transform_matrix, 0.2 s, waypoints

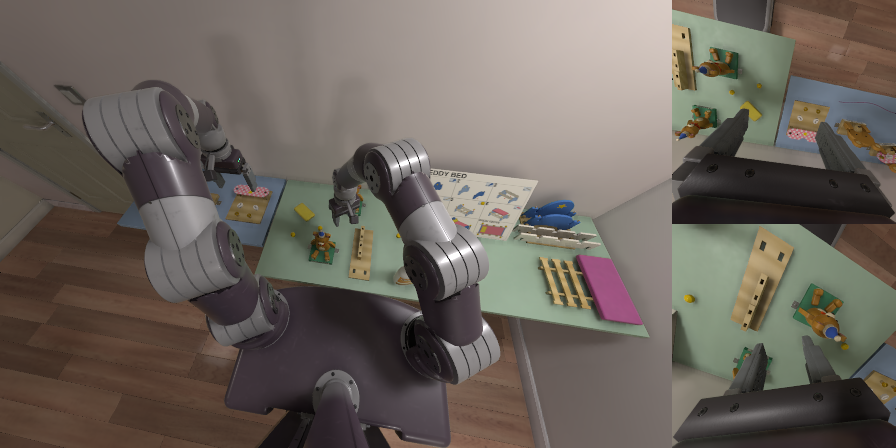R 447 44 210, 0 1 -100, -59 81 0, 50. L 419 376 383, 0 0 -100, 0 100 0, 94. Base. Camera 10 11 916, 50 7 -86, 14 -99 0
right matrix: -0.807 -0.591 0.005 0.447 -0.591 0.807 0.005 0.044 -0.007 0.001 -1.000 0.210; gripper: 0.050
left matrix: -1.000 0.000 -0.002 0.419 0.000 1.000 -0.002 0.376 0.002 -0.002 -1.000 0.383; gripper: 0.094
base: 0.000 0.000 0.000

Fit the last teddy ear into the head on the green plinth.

right matrix: -0.931 -0.365 0.005 0.459 -0.365 0.931 0.004 -0.002 -0.006 0.002 -1.000 0.210
left matrix: -1.000 0.000 -0.003 0.419 0.000 1.000 -0.002 0.375 0.003 -0.002 -1.000 0.383
